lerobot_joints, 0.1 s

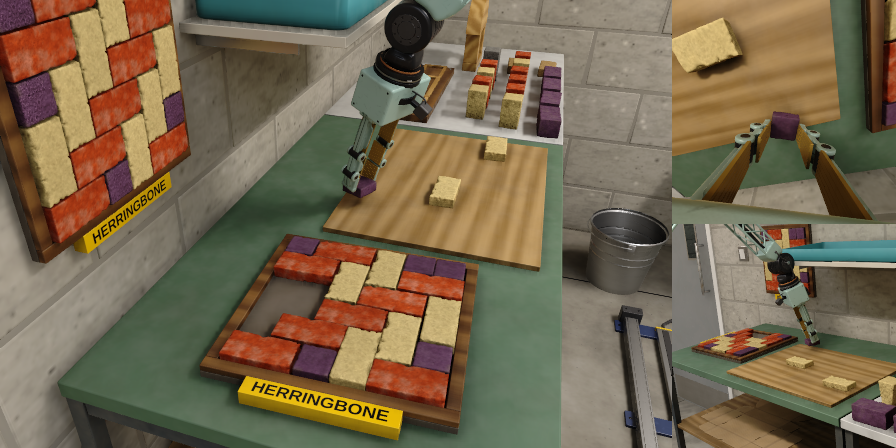R joints 12 41 97 -8 25 19, 916 -207 81, 28 -12 -95, 41 91 1, 51. Torso joints 29. Base. Camera 621 846 622, 27 -81 -52, -95 -32 1
{"j1.pos": 11.8, "j2.pos": 40.6, "j3.pos": 97.1, "j4.pos": -8.2, "j5.pos": 24.8, "j6.pos": 19.3, "grip.pos": 29, "t1.pos": 28.7, "forward.pos": 0.0, "left.pos": 0.0, "turn_left.pos": 0.0}

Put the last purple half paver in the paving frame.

{"j1.pos": 8.9, "j2.pos": 37.9, "j3.pos": 99.0, "j4.pos": -14.7, "j5.pos": 26.6, "j6.pos": 33.5, "grip.pos": 23, "t1.pos": 28.8, "forward.pos": 0.0, "left.pos": 0.0, "turn_left.pos": 0.0}
